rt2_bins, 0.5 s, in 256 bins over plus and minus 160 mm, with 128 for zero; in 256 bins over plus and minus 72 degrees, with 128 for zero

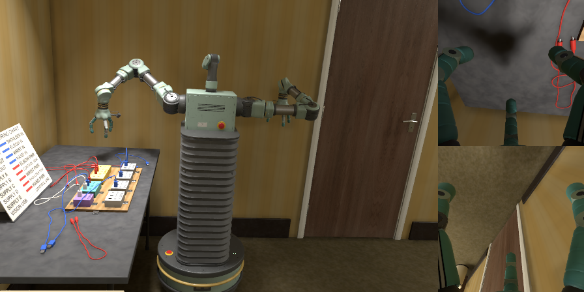R 232 -474 273, 0 0 -100, 100 0 0, 142, tips 0 -82 147, 71 41 147, -71 41 147. L 134 620 177, 12 5 -99, -87 -47 -14, 105, tips 0 61 147, 52 -30 146, -52 -30 147. Base. Camera -1948 150 719, 96 -11 -27, -9 -99 7

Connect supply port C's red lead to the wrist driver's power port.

0 128 128 128 128 128 128 0 128 128 128 128 128 128 128 128 128 79 71 108 101 132 191 67 128 128 128 128 128 128 128 128 128 128 128 128
